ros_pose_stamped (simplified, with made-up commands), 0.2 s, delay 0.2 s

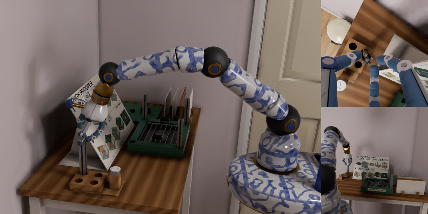R 733 79 163, 37 -3 -93, -9 -100 -1, 26, tips 0 -36 146, 12 7 147, -12 7 146. Base. Camera 399 1289 767, 6 -93 -36, -100 -8 4
pose: {position: {x: 0.7331, y: 0.0787, z: 0.1631}, orientation: {x: 0.981, y: -0.045, z: 0.190, w: 0.005}}
gripper: {position: 0.0259}
thumb: {thumb_x: 0.0000, thumb_y: -0.0358, thumb_z: 0.1465}
index: {index_x: 0.0115, index_y: 0.0067, index_z: 0.1466}
middle: {middle_x: -0.0120, middle_y: 0.0068, middle_z: 0.1464}
base: {forward: 0.0000, left: 0.0000, turn_left: 0.000}

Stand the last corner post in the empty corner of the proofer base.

pose: {position: {x: 0.7328, y: 0.0812, z: 0.1457}, orientation: {x: 0.980, y: -0.045, z: 0.191, w: 0.005}}
gripper: {position: 0.0266}
thumb: {thumb_x: 0.0000, thumb_y: -0.0363, thumb_z: 0.1463}
index: {index_x: 0.0120, index_y: 0.0071, index_z: 0.1465}
middle: {middle_x: -0.0120, middle_y: 0.0070, middle_z: 0.1464}
base: {forward: 0.0000, left: 0.0002, turn_left: 0.000}
